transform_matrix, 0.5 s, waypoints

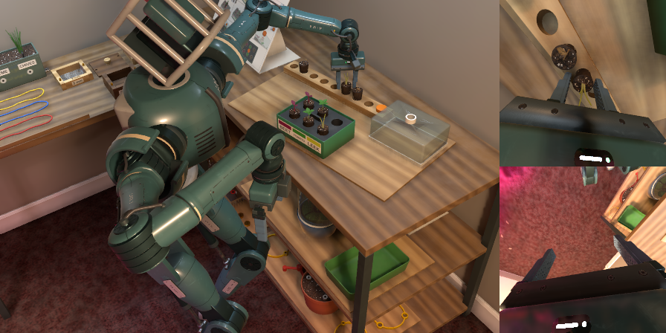R 344 -234 300, 0 0 -100, 0 100 0, 110. L 357 622 66, 0 0 -100, -97 -26 0, 43. Base. Camera 617 -1012 1191, -27 69 -67, 95 31 -7
right matrix: -1.000 0.000 0.000 0.344 0.000 1.000 0.000 -0.234 0.000 0.000 -1.000 0.300; gripper: 0.110
left matrix: 0.262 -0.965 0.004 0.357 -0.965 -0.262 -0.002 0.622 0.003 -0.004 -1.000 0.066; gripper: 0.043
base: 0.000 0.000 0.000

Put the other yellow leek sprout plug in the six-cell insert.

right matrix: -1.000 0.000 0.000 0.344 0.000 1.000 0.000 -0.234 0.000 0.000 -1.000 0.301
left matrix: 0.260 -0.965 0.004 0.357 -0.965 -0.260 -0.001 0.622 0.002 -0.004 -1.000 0.066; gripper: 0.037
